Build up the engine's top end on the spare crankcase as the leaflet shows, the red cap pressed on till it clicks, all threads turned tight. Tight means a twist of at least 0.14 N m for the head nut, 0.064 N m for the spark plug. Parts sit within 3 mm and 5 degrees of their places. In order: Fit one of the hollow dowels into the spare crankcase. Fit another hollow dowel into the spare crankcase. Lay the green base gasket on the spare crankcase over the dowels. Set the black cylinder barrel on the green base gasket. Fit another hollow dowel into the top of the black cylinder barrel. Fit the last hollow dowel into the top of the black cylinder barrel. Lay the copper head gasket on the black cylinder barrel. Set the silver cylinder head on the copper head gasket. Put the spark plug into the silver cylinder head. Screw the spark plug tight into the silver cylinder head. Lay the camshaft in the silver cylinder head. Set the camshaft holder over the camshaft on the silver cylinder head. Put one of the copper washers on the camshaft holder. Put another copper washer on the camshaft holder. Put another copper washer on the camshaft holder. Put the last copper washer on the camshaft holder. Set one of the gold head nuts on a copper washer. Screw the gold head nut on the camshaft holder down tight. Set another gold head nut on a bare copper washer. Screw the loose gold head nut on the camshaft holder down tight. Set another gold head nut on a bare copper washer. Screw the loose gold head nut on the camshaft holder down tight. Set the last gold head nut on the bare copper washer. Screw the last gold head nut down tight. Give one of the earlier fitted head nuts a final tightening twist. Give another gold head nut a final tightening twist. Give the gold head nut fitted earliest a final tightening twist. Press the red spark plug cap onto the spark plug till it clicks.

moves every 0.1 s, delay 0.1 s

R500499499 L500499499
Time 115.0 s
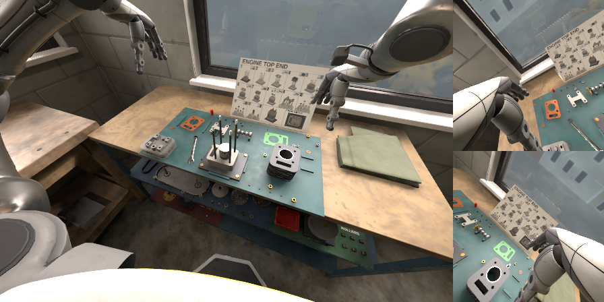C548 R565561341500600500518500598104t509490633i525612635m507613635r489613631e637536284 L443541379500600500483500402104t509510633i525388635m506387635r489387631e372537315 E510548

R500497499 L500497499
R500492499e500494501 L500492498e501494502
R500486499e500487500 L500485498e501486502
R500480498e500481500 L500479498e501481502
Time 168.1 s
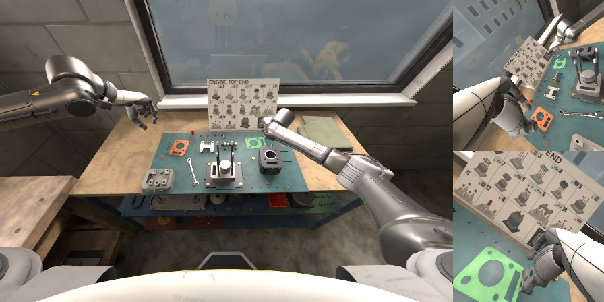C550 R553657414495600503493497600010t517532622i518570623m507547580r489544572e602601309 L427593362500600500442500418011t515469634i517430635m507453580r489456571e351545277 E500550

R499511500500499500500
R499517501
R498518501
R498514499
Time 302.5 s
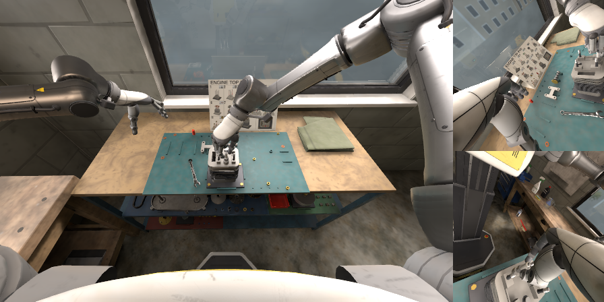C550 R499612342499600501437500423005t516535634i517566636m507547577r489543570e573511330 L428594364500600500442500419104t508513632i525385634m507385634r489384630e354530278 E500550

Rt501505500
R501500498499512499500t500503499i500497499
R502499498500546499500t500505498i501494498m500500498r500500498
R504499498500559500500t501510496i502490496m500500496r500500497
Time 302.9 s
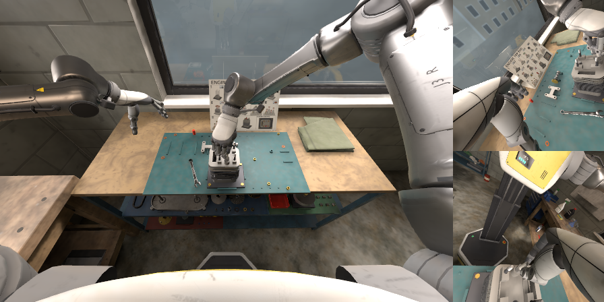C550 R499612341501600500435501424000t517538634i517562635m507547580r489543571e574511329 L428594364500600500442500419104t508513632i525385634m507385634r489384630e355530278 E500550

R503498499500560501500t501510497r500500497
R501498499500560501500t501510497m500500497r500500497
R500498499500560501500t500509498i501490497m500500497r500500497
R501498498501560501500t501509497m500500497r500500497
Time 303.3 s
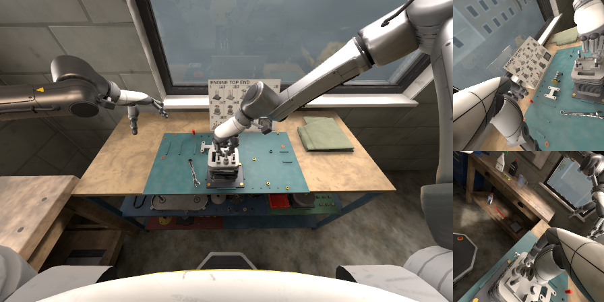C550 R499613342501600499400501501000t517539634i518561635m507547575r489543567e586506324 L427594364500600500442500419104t508513632i525385634m507385634r489384630e353530278 E500550

R502498498501560500500t501510497m500500497r500500497
R501498498501560500500t501511496i501492497m500500497r500501497
R501499498501560500500
R501499498501559500500t501511497m500500497r500501497e456495509
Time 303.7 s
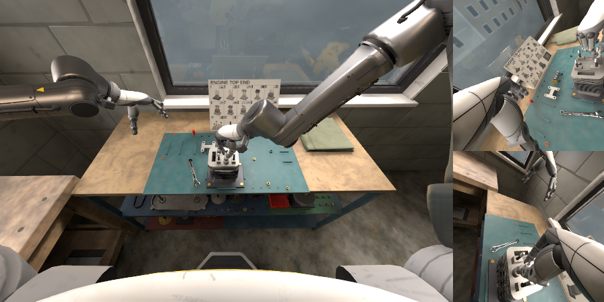C550 R499613342499600498437501578000t517539634i518561635m507547571r489544563e582503324 L427594364500600500442500419104t508513632i525385634m507385634r489384630e353531278 E500550

R500498498501559499500
R500498498502560498500t501510497m500501497r500501498e434490505
R501498498502534498500t501506498i501496498m500500499r500501500
R500498499502487498500t500500499i500501500m500500501r500500501e507499499
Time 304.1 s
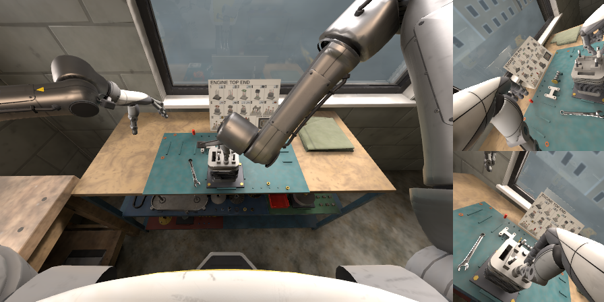C550 R500612342500600499502501600000t517539634i518562635m507548569r489545561e563500326 L428594364500600500442500419104t508513632i525385634m507385634r489384630e355530278 E500550

R501498500501454499500t500499500
R504499499500442500500m500500502r500499501e558510495
R504500499500440501500t500499500i500501500e553510492
R502500499500440501500i500502500e541509492
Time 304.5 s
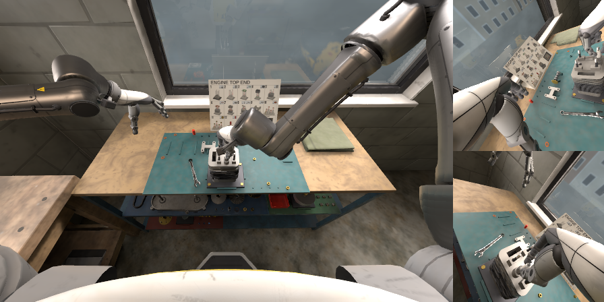C550 R499612342501600500435500576001t516537634i518563635m507548571r489544562e581503324 L428594364500600500442500419104t508513632i525385634m507385634r489384630e353531278 E500550

R500499499500440501500t500498500i500503500
R500498500499440501500i499502500
R501499500499440501500m500499501r500500502
R502500500499440500500
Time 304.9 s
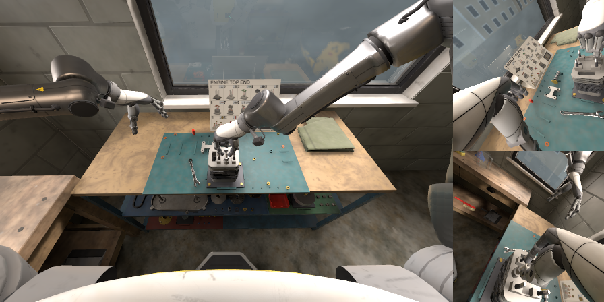C550 R499612342500600501400500499004t516536634i517565635m507547571r489544563e587505324 L428594364500600500442500419104t508513632i525385634m507385634r489384630e354530278 E500550

R502499499499440500500t500499500i500501500m500499503r500499504
R501499499499441500500m500498504r500499505
R501499499498454500500t500499500i500502500m500498504r500499505
R500499499498477499500m499500502r500500504
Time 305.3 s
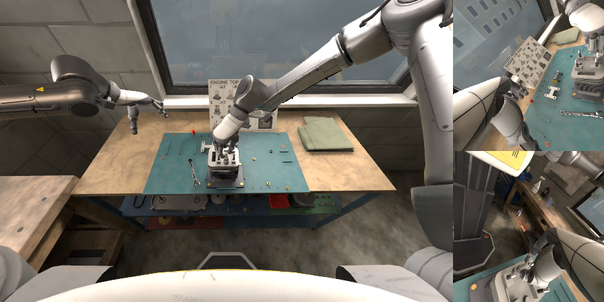C550 R499612342499600501431500428004t516535634i517566635m507545575r489543568e575510329 L428594364500600500442500419104t508513632i525385634m507385634r489384630e354530278 E500550

R501499498499493499500m499500502r500500503
Rm500500502
Rt500499500m500500503
hold
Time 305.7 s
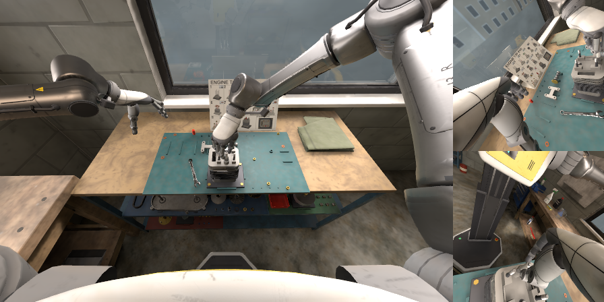C550 R499612342500600500436500424005t516535634i517567635m507545578r489543571e573511330 L428593364500600500442500419104t508513632i525385634m507385634r489384630e354530278 E500550

R500499500m500501501
R499499500m500501501
Rm500501501
hold
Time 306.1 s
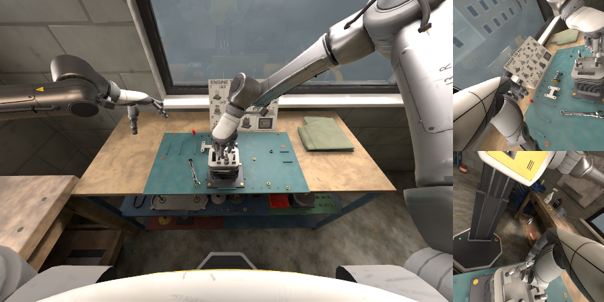C550 R499612342500600500436500424007t516534634i517567635m507546579r489543571e572511330 L428594364500600500442500419104t508513632i525385634m507385634r489384630e354530278 E500550

Rm500501501
hold
R502499499501498500500
R501499499501488500500
R501499498500477500500t500501500
R501499498500472500500t501504500i500497500
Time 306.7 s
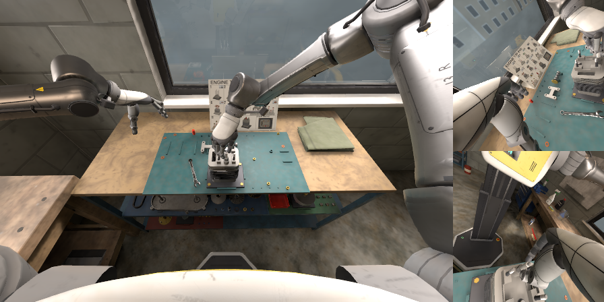C550 R499612342500600500445500417007t516534634i517567635m507547580r489543571e569512331 L428593364500600500442500419104t508513632i525385634m507385634r489384630e354530278 E500550

R501499499500477500500
R501499499500507500500i500497500
R502500498500539500500t500503500i500496500
R504499498500556500500t500503500
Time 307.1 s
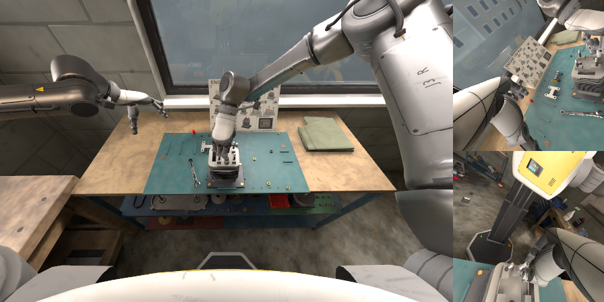C550 R499612342500600500452500413002t516538634i517564635m507547580r489543571e572512330 L428594364500600500442500419104t508513632i525385634m507385634r489384630e355530278 E500550

R504499499500559501500t499500500i500500499
R501498499501560501500t500504498i501496498m500500499r500500499
R500498499501561501500t500507497i501492497m500500496r500500497
R501498499501561501500t501509497i502490497
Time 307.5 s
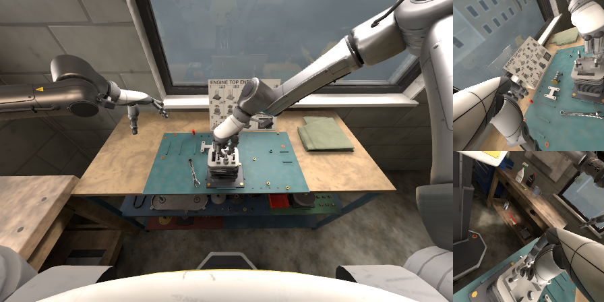C550 R498612342501600500402501479000t517539634i517563634m507547580r489543571e585506324 L427593364500600500442500419104t508513632i525385634m507385634r489384630e353530278 E500550

R502499499501560501500t501510497i501493498m500500496r500500497
R502499499501560501500t501510497m500500497r500500497
R502499498501560500500t501510497m500500497r500500497
R501499498501560500500t501510497m500500497r500500497
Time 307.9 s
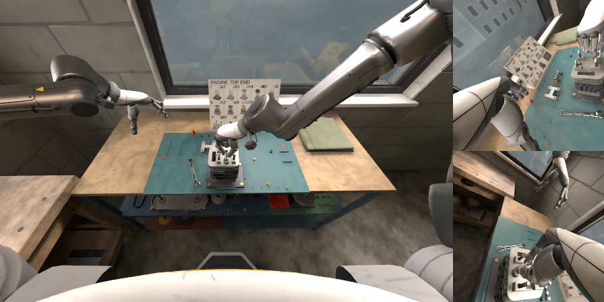C550 R499612342500600499422501562000t517539633i518561634m507547575r489543567e583503323 L427594364500600500442500419104t508513632i525385634m507385634r489384630e353530278 E500550

R501499498501560499500t501510497m500500497r500501497e448492509
R501499498501560499500e435488506
R501499498502552498500t501508498i501495499m500500498r500500498
R501499498502512498500t500503499i500498499m500500501r500499501
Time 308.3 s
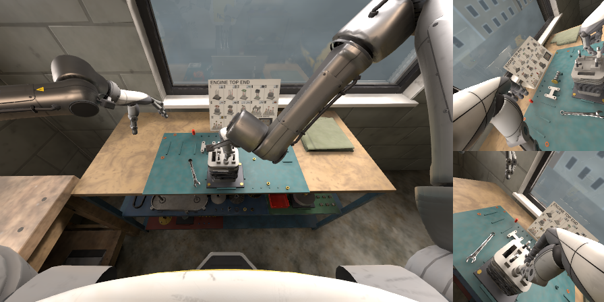C550 R499612342499600499496501600000t517539634i518561634m507547572r489544563e562500326 L428594364500600500442500419104t508513632i525385634m507385634r489384630e354531278 E500550

R501499499501468499500t500499500i500501500e531505499
R504499500500446500500e555508496
R505499500500440501500t500499500i500501500e557510493
R503499500500440501500t500499500i500501500e548510492
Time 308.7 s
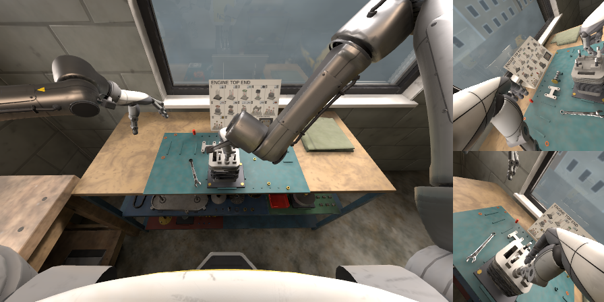C550 R499612342501600500454501589001t516537634i518562634m507547573r489543564e579502325 L428594364500600500442500419104t508513632i525385634m507385634r489384630e354531279 E500550

R501499499500440501500i500501500
R500499498500440501500
R501499499499440501500
R502499500499441501500
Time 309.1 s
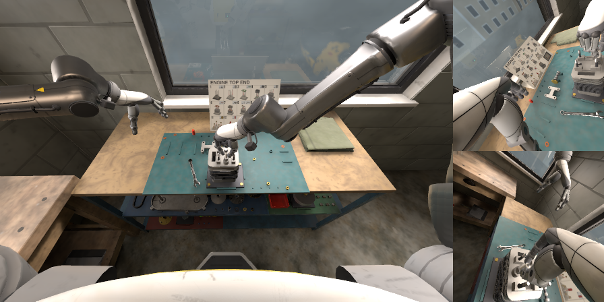C550 R499612342501600502402501521002t516536634i518563634m507547573r489543564e587505323 L428594364500600500442500419104t508513632i525385634m507385634r489384630e354531278 E500550

R502499500499441500500e479516514
R501500499499441500500t500499500i500501500m500500502r500500503
R501500499498441499500t500500501i499502501m499500507r500500507
R501499499498441499500t501504501i499503501e450515516
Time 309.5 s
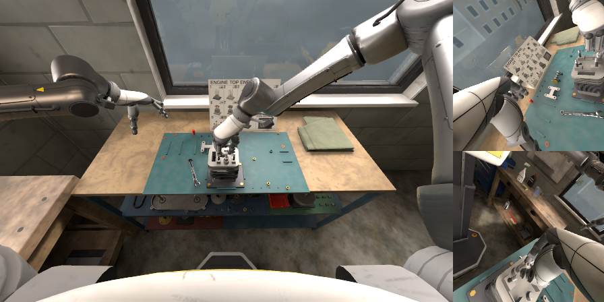C550 R499612342499600502421500438003t516536634i518564635m507547574r489543566e576511329 L428594364500600500442500419104t508513632i525385634m507385634r489384630e354530278 E500550

R500499499499449499500
R500499498499489499500t500503499i500497499
R501499498500532499500t500507498i501491498m500500498r500501498
R504499498500555500500t501511496i502487496m500500496r500500497
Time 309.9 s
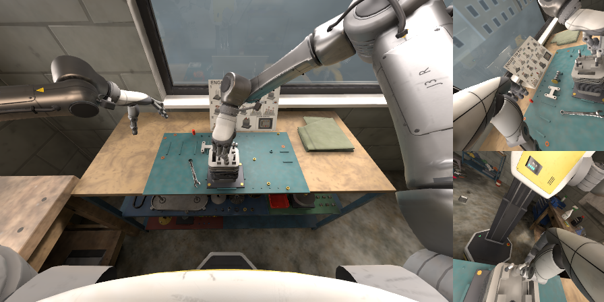C550 R499612342500600501452500412001t517539635i517565635m506547580r489543571e572512330 L428594364500600500442500419104t508513632i525385634m507385634r489384630e355530278 E500550

R504499498500560501500t501511496r500500497
R502498498500560501500t501510496i502490497m500500497r500500497
R500498498500560501500t501510497m500500497r500500497
R500498498500560501500t500510497m500500497r500500497
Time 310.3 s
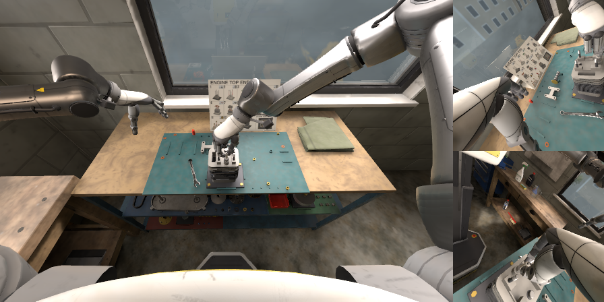C550 R499612342501600501402501479000t517540634i518562635m507548576r489544567e585506324 L428594364500600500442500419104t508513632i525385634m507385634r489384630e353530278 E500550

R501498498500561501500t501511497i501492497m500500497r500500497
R501498498501560500500t501512496m500500497r500501497
R501499498501560500500
R500498498501560500500t501512496m500500497r500501497e463496508
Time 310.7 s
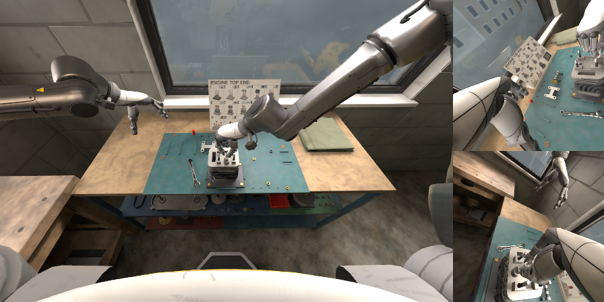C550 R499612342501600499421501562000t517539634i518561635m507548572r489544563e583503324 L427594364500600500442500419104t508513632i525385634m507385634r489384630e353531278 E500550

R500498498501560500500e447492508
R500499498501560499500t501511497m500500497r500501498
R500498497501552498500t501509497i501495498e440491502
R499498498502511498500t500503499i500498499m500500501r500500501
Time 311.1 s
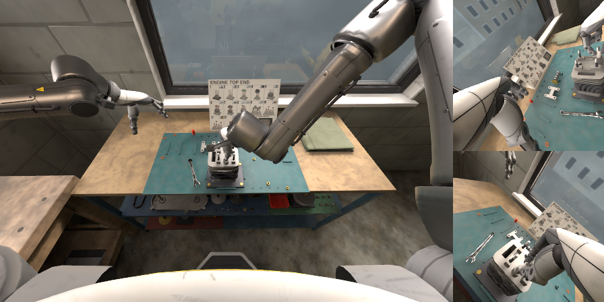C550 R499612342499600498496501600000t517539634i518561634m507548569r489545561e562500326 L428594364500600500442500419104t508513632i525385634m507385634r489384630e354531278 E500550

R499498499502468499500t500499500i500499500e528504499
R503499500500446500500i499500500
R505499500500441500500t500499500i500501500e557511494
R504500500500440501500t500499500i500502500e547509492
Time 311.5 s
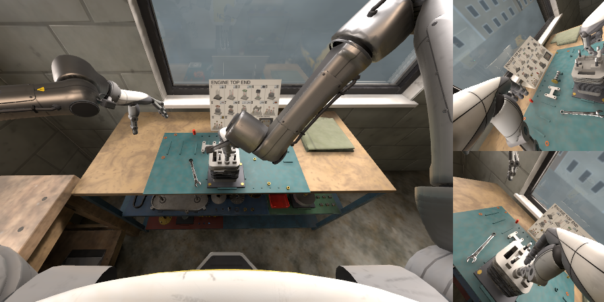C550 R499612342501600500454501589001t516537634i517561635m507548570r489545562e579502325 L428594364500600500442500419104t508513632i525385634m507385634r489384630e354530279 E500550

R501500499500440501500t500498500i500503500e534509494
R500499499499441501500
R501499499499441501500
R502499499499440501500t500499500m500500502r500499504
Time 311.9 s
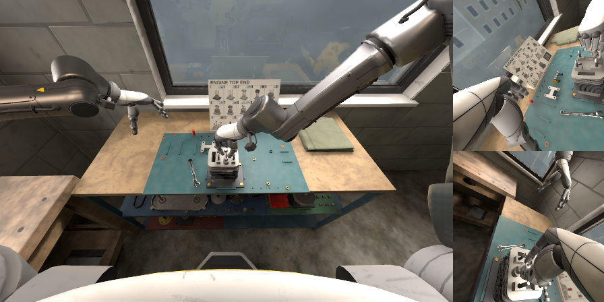C550 R499612342501600501402501521004t516535634i517564635m507548570r489545562e587505323 L427594364500600500442500419104t508513632i525385634m507385634r489384630e354531278 E500550

R502499500499440501500t500499500i499502501r500499506
R501499500498441500500m500497505r500499506
R501499499498445499500m500498505r500499505
R500499499499465499500m500499505r500500504
